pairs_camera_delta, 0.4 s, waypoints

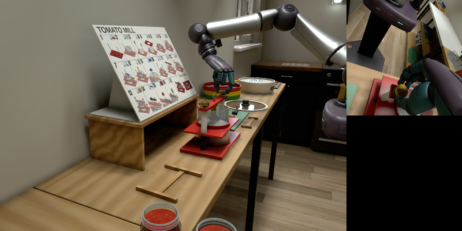R 187 -95 1053, 0 96 30, 73 20 -66, 19, tips 14 29 124, 24 63 125, 6 64 125, -10 40 61, -21 40 55. Base. Camera 395, 0 -96 -29

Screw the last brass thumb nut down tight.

position x=+0 y=+0 z=-1 rotation rx=-0.2 ry=+55.0 rz=+17.0 grip=-15 thumb thumb_x=+2 thumb_y=+16 thumb_z=-5 index index_x=-2 index_y=-8 index_z=-2 middle middle_x=+0 middle_y=-7 middle_z=-2 ring ring_x=+0 ring_y=+1 ring_z=-5 little little_x=+0 little_y=+1 little_z=-3 | base forward=+0 left=+0 turn_left=+0.0
